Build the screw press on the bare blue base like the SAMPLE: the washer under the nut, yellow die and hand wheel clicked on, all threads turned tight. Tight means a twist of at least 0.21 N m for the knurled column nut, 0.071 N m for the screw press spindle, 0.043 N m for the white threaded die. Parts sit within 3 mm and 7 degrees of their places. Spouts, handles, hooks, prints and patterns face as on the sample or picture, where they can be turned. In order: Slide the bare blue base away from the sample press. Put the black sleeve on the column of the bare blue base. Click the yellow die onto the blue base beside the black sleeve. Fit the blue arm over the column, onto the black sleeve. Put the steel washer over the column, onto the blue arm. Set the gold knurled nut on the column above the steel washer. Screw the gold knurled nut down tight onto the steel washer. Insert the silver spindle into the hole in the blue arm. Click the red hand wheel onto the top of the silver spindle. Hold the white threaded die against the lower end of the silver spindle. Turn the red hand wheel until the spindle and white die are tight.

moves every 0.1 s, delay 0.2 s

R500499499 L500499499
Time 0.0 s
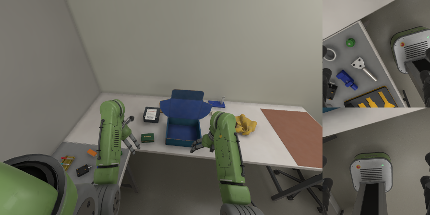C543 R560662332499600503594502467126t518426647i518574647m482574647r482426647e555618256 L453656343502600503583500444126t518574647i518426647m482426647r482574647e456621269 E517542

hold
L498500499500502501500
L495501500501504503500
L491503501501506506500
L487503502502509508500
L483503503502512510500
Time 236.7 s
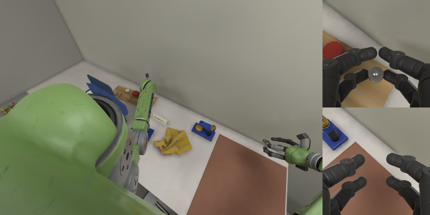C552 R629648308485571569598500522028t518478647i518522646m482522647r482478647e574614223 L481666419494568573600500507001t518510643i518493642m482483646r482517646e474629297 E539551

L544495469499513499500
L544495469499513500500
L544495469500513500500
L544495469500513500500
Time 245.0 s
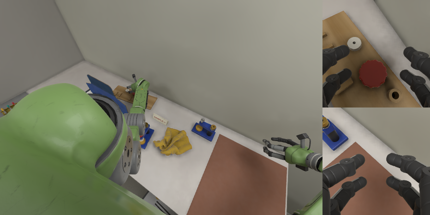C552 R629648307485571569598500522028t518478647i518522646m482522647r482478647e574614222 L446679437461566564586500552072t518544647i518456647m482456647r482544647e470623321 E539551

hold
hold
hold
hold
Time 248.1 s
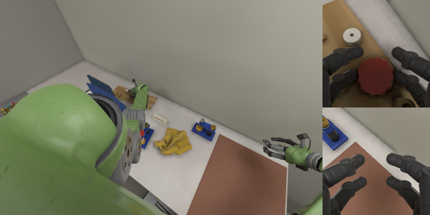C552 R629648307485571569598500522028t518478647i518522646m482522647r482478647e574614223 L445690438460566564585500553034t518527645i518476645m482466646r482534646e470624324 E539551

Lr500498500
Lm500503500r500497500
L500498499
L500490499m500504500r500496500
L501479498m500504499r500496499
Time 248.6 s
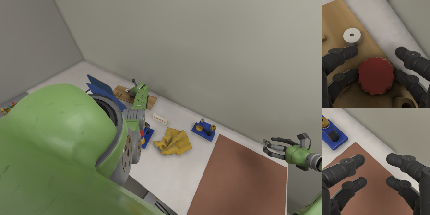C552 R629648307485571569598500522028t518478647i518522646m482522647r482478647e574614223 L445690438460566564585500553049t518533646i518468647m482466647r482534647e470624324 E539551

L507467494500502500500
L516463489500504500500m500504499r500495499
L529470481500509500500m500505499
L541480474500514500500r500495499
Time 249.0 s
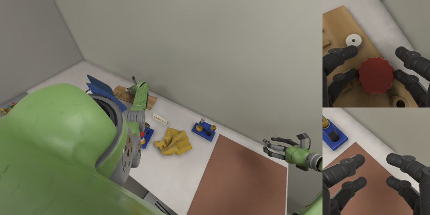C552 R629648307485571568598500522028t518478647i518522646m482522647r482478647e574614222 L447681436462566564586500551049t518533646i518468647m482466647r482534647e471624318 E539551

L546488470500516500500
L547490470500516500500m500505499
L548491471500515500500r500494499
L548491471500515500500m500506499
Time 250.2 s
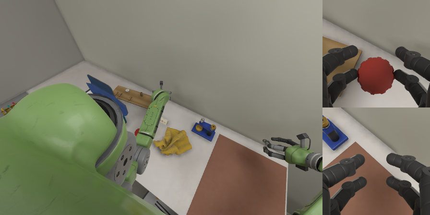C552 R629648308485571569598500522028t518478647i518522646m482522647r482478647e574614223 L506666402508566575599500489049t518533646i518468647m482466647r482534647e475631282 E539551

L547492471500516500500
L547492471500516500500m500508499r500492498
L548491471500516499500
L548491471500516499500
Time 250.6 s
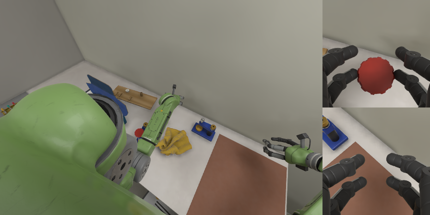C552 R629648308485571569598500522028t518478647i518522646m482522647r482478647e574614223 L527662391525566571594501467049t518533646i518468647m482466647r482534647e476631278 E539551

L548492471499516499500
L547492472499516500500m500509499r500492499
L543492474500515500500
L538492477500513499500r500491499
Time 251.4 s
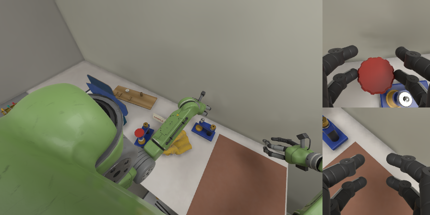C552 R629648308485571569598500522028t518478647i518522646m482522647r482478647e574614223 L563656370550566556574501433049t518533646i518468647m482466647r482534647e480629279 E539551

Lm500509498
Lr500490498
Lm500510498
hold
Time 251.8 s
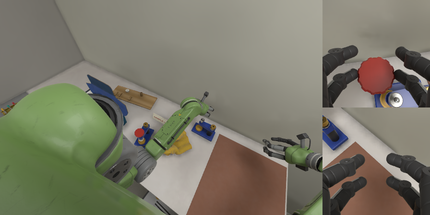C552 R629648308485571569598500522028t518478647i518522646m482522647r482478647e574614223 L565656369551566555573500432049t518533646i518468647m482467646r482534647e481629279 E539551

L498499499r500489498
hold
L498499500
L498499500
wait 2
L500500492r500488498
L500500485
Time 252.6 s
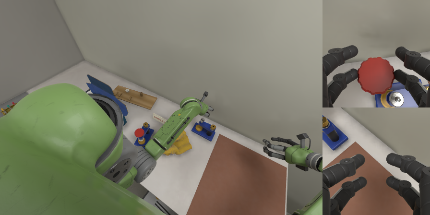C552 R629648308485571569598500522028t518478647i518522646m482522647r482478647e574614223 L564656369551566555573500432049t518533646i518468647m482467646r482534647e480629279 E539551

L500501479
L501500477m500511499
L501501479
L501503483r500488498
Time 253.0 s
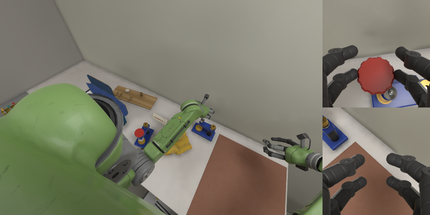C552 R629648307485571569598500522028t518478647i518522646m482522647r482478647e574614223 L565657363551566555573500432049t518533646i518468647m482467646r482533647e477629275 E539551

L500506489
L499508495m500512498r500488498
L499508498
L499507499m500512497
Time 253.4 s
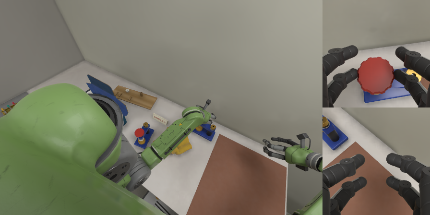C552 R629648308485571569598500522028t518478647i518522646m482522647r482478647e574614223 L565659357551566555573500432049t518533646i518468647m482466647r482533647e475630273 E539551

L499505499
hold
Lr500487498
hold
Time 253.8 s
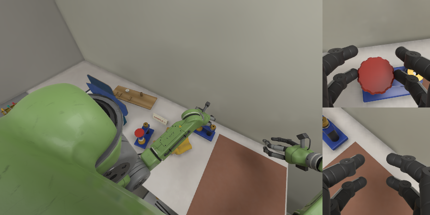C552 R629648308485571569598500522028t518478647i518522646m482522647r482478647e574614223 L565661357551566555573500432049t518533646i518468647m482467647r482533647e475630273 E539551

L499500500
Lm500512497
hold
L499501500r500487497
Lm500512498
hold
Lm500513498
Lr500486497
Lt500506500i500494500m500507499r500493498
Lm500506499
Lm500505499r500494499
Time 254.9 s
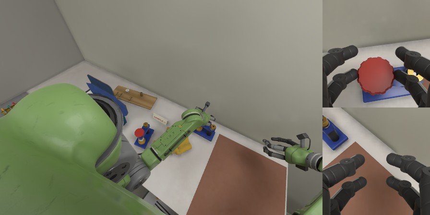C552 R629648308485571569598500522028t518478647i518522646m482522647r482478647e574614224 L565661357551566555573500432050t518533646i518467647m482467646r482533646e475630273 E539551

Lm500504499r500495499
Lm500503500r500496500
Lm500502500r500497500
Lm500501500
Lm500501500r500498500
L499497500m500500501r500499500
L499493500m500499500
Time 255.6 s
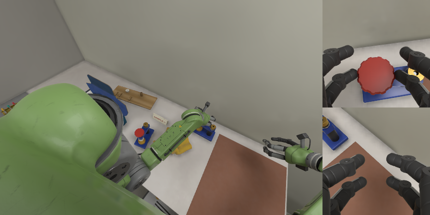C552 R629648308485571569598500522028t518478647i518522646m482522647r482478647e574614223 L565662357551566555573500432061t518539646i518462647m482466646r482534646e475630273 E539551

L499489500t500494500i500506500m500501500
L499487499t500489500i500511500m500501500r500499500
L499490499t500488500i500512500r500500501
L500494500t500489500i500512500m500499500r500501500
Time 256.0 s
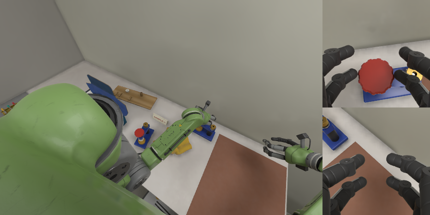C552 R629648308485571569598500522028t518478647i518522646m482522647r482478647e574614223 L565658357551567555573500432051t518533647i518466647m482465647r482534646e475630273 E539551

Lt500498499i500505499m500508499r500492499
Lt500499500i500502500m500502500r500497500
L499500499t500497500i500502500m500507500r500493500
hold
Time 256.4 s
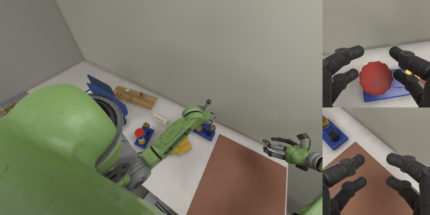C552 R629648308485571569598500522028t518478647i518522646m482522647r482478647e574614223 L565657357551566555573500432034t518526646i518476646m482469646r482530646e476629273 E539551

Lt500497500m500505500r500495500
Lm500505500r500495500
L499501499m500505500r500495500
L498504499t500498499i500504499m500502499r500498499
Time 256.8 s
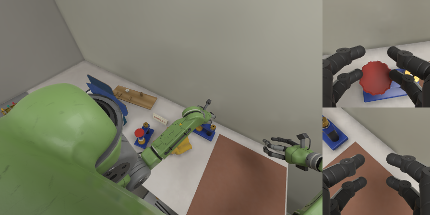C552 R629648308485571569598500522028t518478647i518522646m482522647r482478647e574614223 L565657357551566555573500432028t518522646i518478647m482474646r482526646e476629273 E539551

L498507499t500494498i500509497m500507498r500493498
L498509499t500500501i500499500m500502500r500499500
L497512498t500502501i500497501m500502501r500498501
L496515498
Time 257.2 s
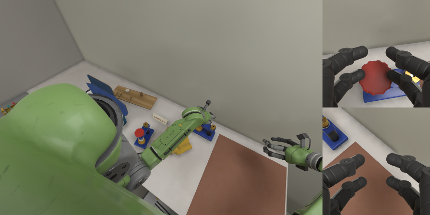C552 R629648308485571569598500522028t518478647i518522646m482522647r482478647e574614224 L566658357552566555573500432019t518518645i518483645m482477646r482523646e475630273 E539551

L496518498
L496522498
L496523498m500502501
hold
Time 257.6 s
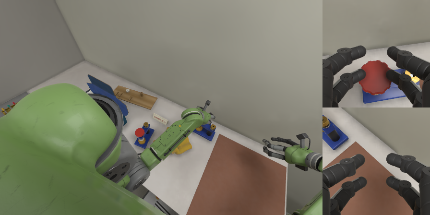C552 R629648308485571569598500522028t518478647i518522646m482522647r482478647e575615225 L566658358552564556573500432027t518522646i518478647m482477646r482522646e475630273 E539551

Lr500498501
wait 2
L496514498m500503501
L496505498
L496491498r500499501
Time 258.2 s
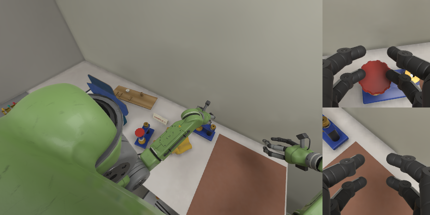C552 R629648308485571569598500522028t518478647i518522646m482522647r482478647e575615225 L566658358552564556573500432027t518522646i518478647m482477647r482522646e475630273 E539551

L495476497t500503500i500497500m500500501r500501500
L494457494t500508500i500492500m500492500r500508500
L491451490t500510500i500490500m500488499r500511499
L489449488t500508500i500492500
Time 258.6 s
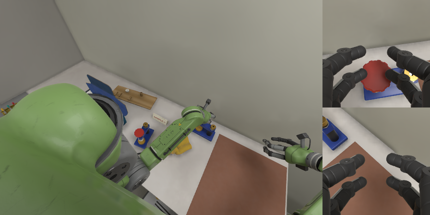C552 R629648307485571569598500522028t518478647i518522646m482522647r482478647e574614223 L564651355551566555573500432030t518523647i518477647m482479648r482522647e474627272 E539551

L490449488
L491449489
L491450490500500500500
L490454491
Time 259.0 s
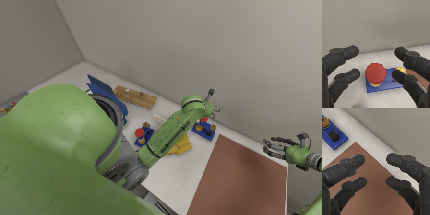C552 R629648308485571569598500522028t518478647i518522646m482522647r482478647e574614224 L560630351551566555573500432048t518532647i518468647m482468647r482532647e475621272 E539551

L491460491
L493471493
L496480496
L498490498
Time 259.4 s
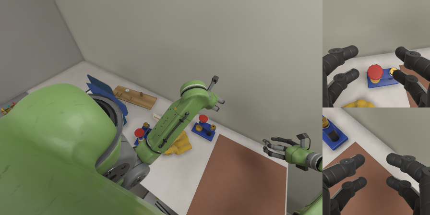C552 R629648308485571569598500522028t518478647i518522646m482522647r482478647e574614223 L557612347551566555573500432049t518533647i518468647m482467647r482532647e477616274 E539551

hold
Le516524513
hold
hold
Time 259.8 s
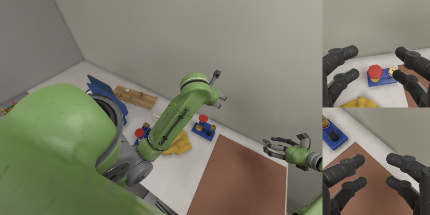C552 R629648308485571569598500522028t518478647i518522646m482522647r482478647e574614223 L556608347551566555573500432049t518533647i518468647m482467647r482532647e478616275 E539551

hold
L498499499
L498499498
hold
L499500499
hold
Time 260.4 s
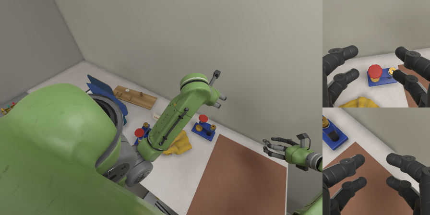C552 R629648308485571569598500522028t518478647i518522646m482522647r482478647e574614223 L556608346551566555573500432049t518533647i518468647m482467647r482532647e478616275 E539551

hold
B500501500
B499505500
B498511500
B498518500
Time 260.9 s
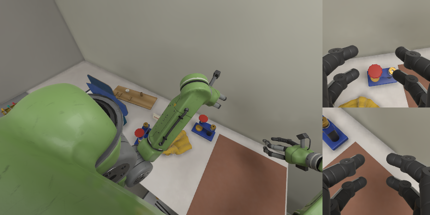C552 R629648308485571569598500522028t518478647i518522646m482522647r482478647e573614224 L556608346551566555573500432049t518533647i518468647m482467647r482532647e477616275 E539551

B497524500
B496529500
B495534501
B495540501
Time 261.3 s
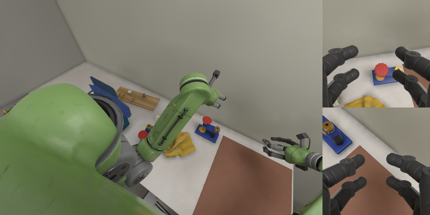C552 R628648308485571569598500522028t518478647i518522646m482522647r482478647e573614224 L555608347551566555573500432049t518533647i518468647m482467647r482532647e477616275 E539551

B494545500
B494549500
B493552501
B493556501
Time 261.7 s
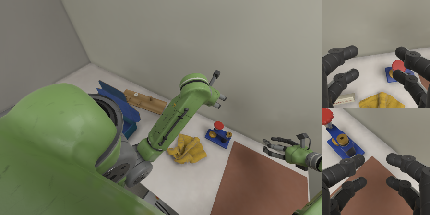C552 R628648308484571569598500522028t518478647i518522646m482522647r482478647e573614224 L556608346551566555573500432049t518533647i518468647m482467647r482532647e477616275 E539551

B492560500
B492563500
B491565501
B491566501
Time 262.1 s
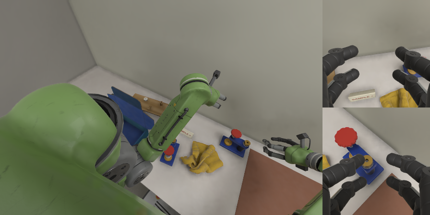C552 R628648308485571569598500522028t518478647i518522646m482522647r482478647e573614224 L556608346551566555573500432049t518533647i518468647m482467647r482532647e478616275 E539551

B491568501
B491569500
B491569500
B491568501
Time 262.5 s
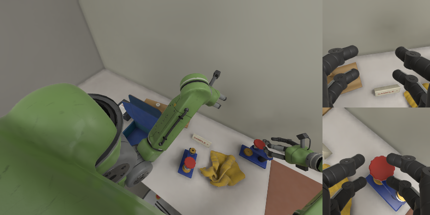C552 R629648308485571569598500522028t518478647i518522646m482522647r482478647e574614224 L556608346551566555573500432049t518533647i518468647m482467647r482532647e478616275 E539551

B491568501
B491567501
B491565500
B492562501
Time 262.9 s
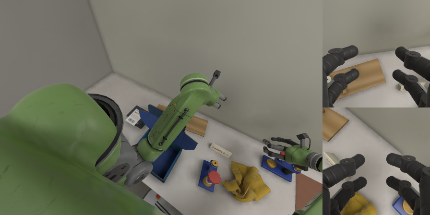C552 R629648308485571569598500522028t518478647i518522646m482522647r482478647e574614223 L556608346551566555573500432049t518533647i518468647m482467647r482532647e478616275 E539551

B492559501
B493556501
B493552500
B494548500
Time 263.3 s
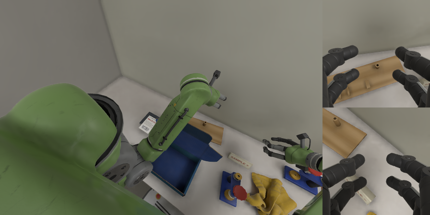C552 R629648307485571569598500522028t518478647i518522646m482522647r482478647e575614223 L556608346551566555573500432049t518533647i518468647m482467647r482532647e479616274 E539551

B494543500
B495538500
B495533500
B496528500
